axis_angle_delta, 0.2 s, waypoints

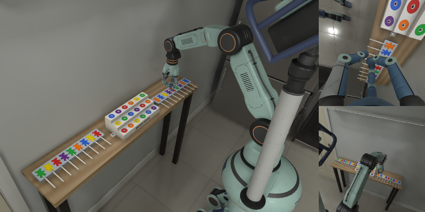R 531 -90 151, -6 1 -100, 97 -22 -6, 12, tips 0 -18 147, -6 -3 134, -16 9 147. Base. Camera -58 828 908, 44 -63 -64, -77 -63 9

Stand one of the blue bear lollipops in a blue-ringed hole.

position: 1.2 -1.0 -2.9; rotation: -0.07 -0.05 -1.00 13.7; gripper: 1.2; index: -0.1 0.0 0.0; middle: 0.0 0.0 0.0
